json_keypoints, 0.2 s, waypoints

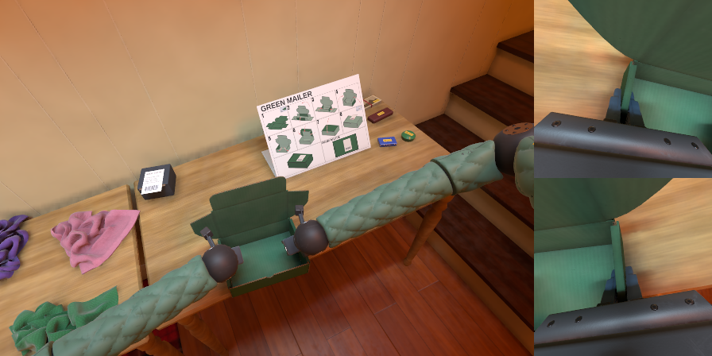R 668 -113 808, 47 0 -88, 0 -100 0, 11. L 705 119 837, 52 -1 -85, -9 -99 -4, 9. Base. Camera 239 74 1659, 64 -18 -75, -39 -92 -11
{"right": {"points": [612.0, -112.8, 914.5, 668.1, -96.9, 808.4, 668.1, -128.3, 808.4]}, "left": {"points": [642.1, 120.3, 939.0, 703.6, 104.5, 836.1, 706.3, 133.1, 837.4]}, "base": [0.0, 0.0, 0.000]}

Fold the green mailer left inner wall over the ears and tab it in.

{"right": {"points": [610.4, -113.3, 908.0, 670.1, -103.2, 803.9, 670.0, -123.2, 803.9]}, "left": {"points": [626.7, 121.3, 930.2, 686.8, 110.7, 826.4, 687.3, 130.7, 826.6]}, "base": [0.1, 0.0, 0.000]}
